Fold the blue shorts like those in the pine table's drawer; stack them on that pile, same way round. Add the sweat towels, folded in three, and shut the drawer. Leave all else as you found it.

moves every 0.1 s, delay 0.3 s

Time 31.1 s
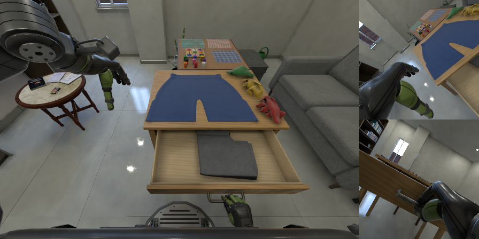C550 R548666275479570568498430572000t515540623i521552626m505546622r488547622l471552610e617601233 L456568333503600501484502401096t515512623i521394624m504394625r487393622l472396602e381541283 E500550

L524528499501508498500
L524528500501508498500
L524529500501508498500
L523528500501508498500
L523527499501508497500
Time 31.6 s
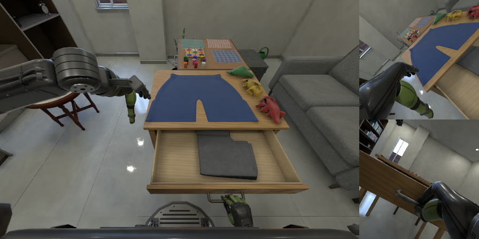C550 R548666275479570568498430572000t515540623i521552626m505546622r488547622l471553610e617601233 L470585333506600502468504405096t515512623i521394624m504394625r487393622l472396602e385548289 E500550

L523527499501509497500
Rt504533482l500497499 L523528498501509498500
L524528497501509498500
L524527497501509497500e510516508
L523527496500509496500e512516507
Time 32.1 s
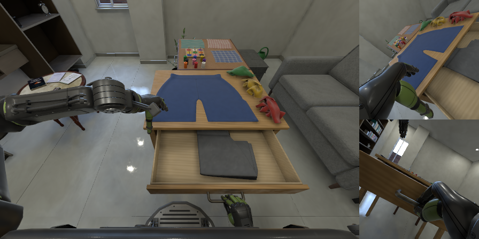C550 R548666275479570568498430572000t515540623i521552626m505546622r488547622l471553610e617601233 L482599333510599502455506411096t515512623i521394624m504394625r487393622l472396602e390557294 E500550

L523527495500509497500e510519506
L523527494501509497500e512519506
L523528494501509496500
L524527494501509496500
L523527493501510496500
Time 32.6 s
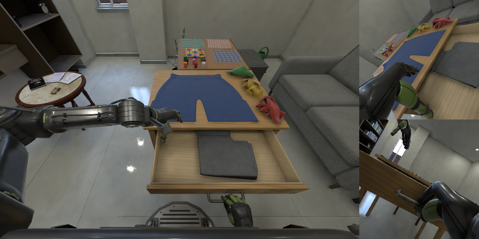C550 R548666275479570568498430572000t515540623i521552626m505546622r488547622l471553610e617601233 L497615330516599501439510421096t515512623i521394624m504394625r487393622l472396602e397566298 E500550

L523526493501510496500
L521524493501509497500
L518521494501507497500
L513516495500506497500
L508510497500504498500
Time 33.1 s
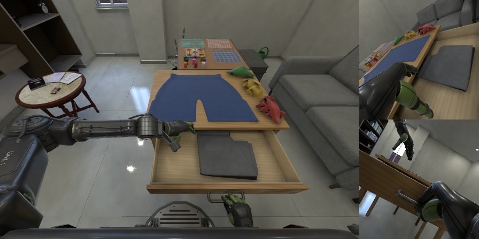C550 R548666275479570568498430572000t515540623i521552626m505546622r488547622l471553610e617601233 L508628327522598499428515432096t515512623i521394624m504394625r487393622l472396602e404577300 E500550

L504505498
hold
hold
hold
hold
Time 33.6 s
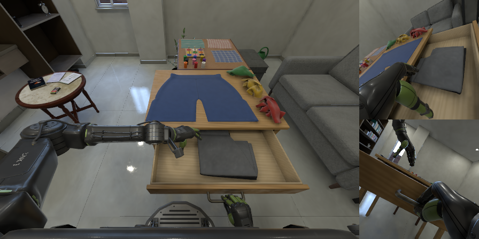C550 R548666275479570568498430572000t515540623i521552626m505546622r488547622l471553610e616601233 L513634325524597498425517437096t515512623i521394624m504394625r487393622l472396602e407581301 E500550

hold
L499498500
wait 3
R500499503 L497497500500501500500t500489501i500511501m500512500r500512500l500509505
R500499508 L493494500500502501500e495488502
R500499515 L489491500500504502500t500487501i500513500m500512500r500511500l501509504
R500499520500501500500 L487490500500505502500t500488500i500511500m500512500r500512500l501509503
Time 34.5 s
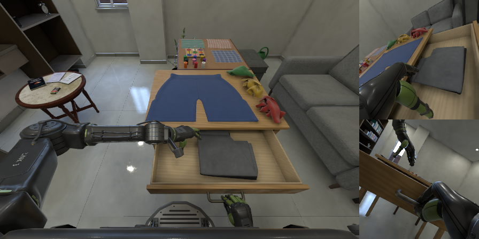C550 R548666276479570568498430572000t515540623i521552626m505546622r488547622l471553610e616601233 L512633325524597497424517437089t515506624i521402626m504401625r488400622l472401605e406580301 E500550

R500499521 L485490500500505502500t500488500i500512500m500512500r500512500l500508502
R500499521500501500500 L485489499500505502500t500489500i500512500m500512500r500512500l500509501
R500499521 L485489499500505502500t500497500i500502500m500501500r500506500l500507500
R500499521 L486489499501505502500t501485498i500507499m500504499r500505500l500507500
R500499520500501501500 L485490499501505502500t500497500i500503500m500504500r500503500
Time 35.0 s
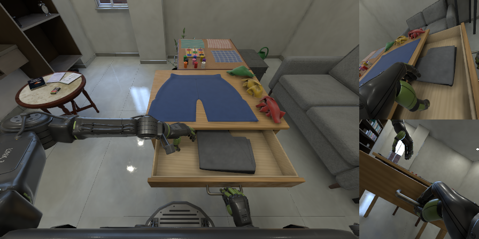C550 R548666285479570568499430572000t515540623i521551626m505546622r488547622l471553610e617601236 L505627325520598496418514444053t515488625i521420625m504419625r488419622l473415609e401571301 E500550

R500498520 L485490498500505502500t500501500i500501500m500502500
R500498521 L485491498500505502500t500490499i500507500m500504500
R500498521 L485491498500505502500t499500500i500501500m500501500
R500498521500501500500 L485491498500506502500t500502500i500499500m500501500e491483495
R500498521 L485492498500506502500e492484495
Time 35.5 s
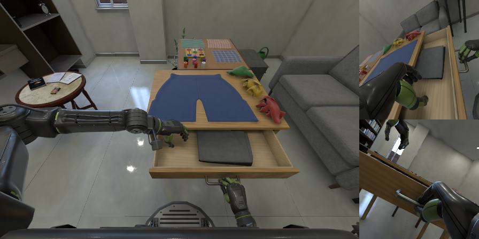C550 R548666296479570568500431572000t515540623i521551626m505546622r488547622l471553610e617601239 L497623324516599496413512453039t515478624i521426625m504423625r488422622l472421609e396562298 E500550

R500498520 L486492498501506501500e491489493
R500498520 L485493498501505501500t500501500e491491492
R500498520 L485493498500505502500
R500498521 L485494497500506502500
R500498521 L485494497501506502500
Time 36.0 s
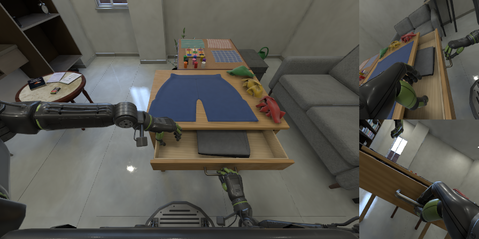C550 R548666305479571568500431572000t515540623i521551626m505545622r488547622l471553610e616602243 L490619323513599496408510461045t515483624i521423625m504423625r488422622l472421609e391555295 E500550

R500498521t505534481i498479490 L485493497501506502500
R500498520e498501511 L485493497500506502500
R500498520 L485494497501506502500
R500497520 L485494496501506502500
R500497520 L485494496501507502500
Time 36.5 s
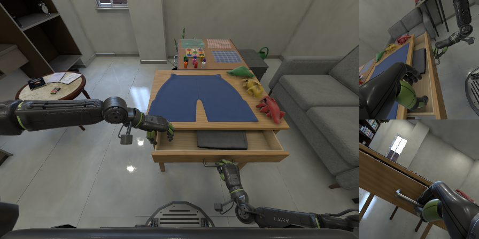C550 R548666315479571568500431572000t515540623i521551626m505545622r488547622l471553610e615602247 L481616322508600496404507472045t515483624i521423625m504423625r488422622l472421609e386553290 E500550

R500497520 L484495496501507502500
R500497520 L485495496501506502500
R500497520 L485495495501506501500
R500497520 L485495495501507501500
R500497520 L484496494501507502500
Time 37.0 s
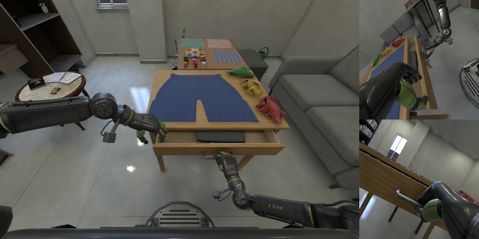C550 R548666326480571568500431572000t515540623i521550626m505545622r488547622l471553610e613603252 L473613320504600497401504484045t515483624i521423625m504423625r488422622l472421609e381552285 E500550

R500497519 L484496495501506502500
R500497517 L486496495501506501500
R500497515 L488497496501506501500
R500497512 L491498496501504501500
R500497508 L494498497500502501500
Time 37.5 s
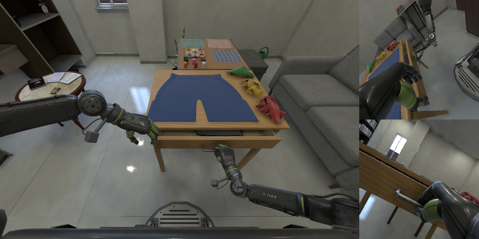C550 R548666337480571568500431572000t515540623i521550626m505545622r488547622l471553610e611604256 L464611317501600500400501497045t515483624i521423625m504423625r488422622l472421609e378552279 E500550

Re500498505 L497498498500501501500
hold
L500499499
Rt505535481i498481491l501498500
hold
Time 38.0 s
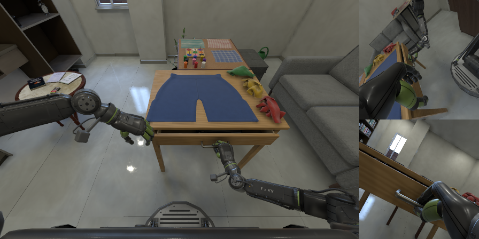C550 R548666339480570568500431572000t515540623i521550626m505545622r488547622l471553610e610604258 L462611317500600500400500500045t515483624i521423625m504423625r488422622l472421609e376552277 E500550

hold
L500499498
Rl500496499
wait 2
Rt502519492i499490496m500498499l501498499
Rt500501500i500500501m500499500l501500500
Rt500498500i500502500m500502500r500502500l500503500
Rt500497499i500504500m500505500r500505500l501503500
Rt500492499i500513500m500513501r500516500l501512499
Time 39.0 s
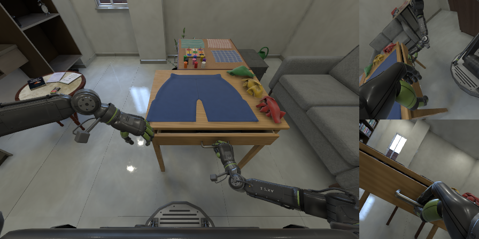C550 R548666340480570568500431572000t515539624i521551626m505545622r488547622l471553611e610604258 L462611316500600500400500500045t515483624i521423625m504423625r488422622l472421609e376552277 E500550

Rt500478499i500522500m500523502r499524501l500524499
Rt500475500i499517500r500524500l501522499
Rt500489501i500513500m499517502r500514499l501512499 L501499499
Rt500500501m499514502r501509499l501504499
Rm499512502r500506499
